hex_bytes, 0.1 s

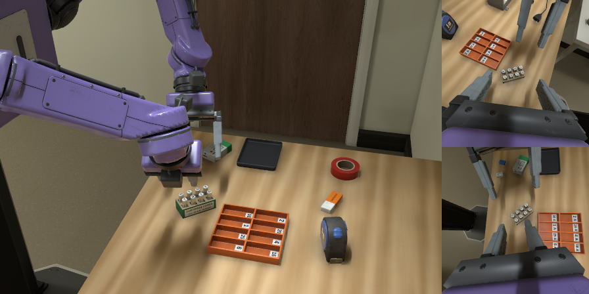R -82 566 758, 3 83 56, 100 0 -5, 40. L -66 583 860, 2 73 -69, -100 1 -3, 94. Camera 1486, -1 55 83, 100 1 0

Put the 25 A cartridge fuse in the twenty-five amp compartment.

7FC80D8267DE82982D9377F684283D82D82B7B8000
